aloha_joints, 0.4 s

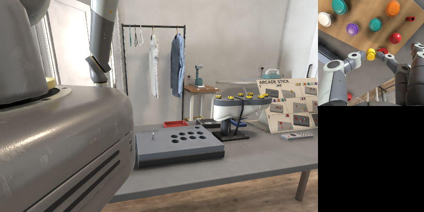R joints -13 54 26 97 -46 44 -31, 544 305 91, 0 0 -100, 22 98 0, 22, tips 0 -24 175, 30 100 175, 0 21 177, -30 100 175. Torso joints 850. Base. Camera 10 -178 377, 89 37 -27, 38 -93 -2
[-0.221, 0.934, 0.454, 1.686, -0.807, 0.773, -0.548, 0.14, 0.000, -0.024, 0.175, 0.030, 0.100, 0.175, 0.000, 0.021, 0.177, -0.030, 0.100, 0.175, 0.850, 0.000, 0.000, 0.000]

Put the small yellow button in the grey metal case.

[-0.068, 0.893, 0.468, 1.691, -0.785, 0.815, -0.705, 0.04, 0.000, -0.014, 0.172, 0.030, 0.100, 0.175, 0.000, 0.005, 0.171, -0.030, 0.100, 0.175, 0.850, 0.000, 0.000, 0.000]
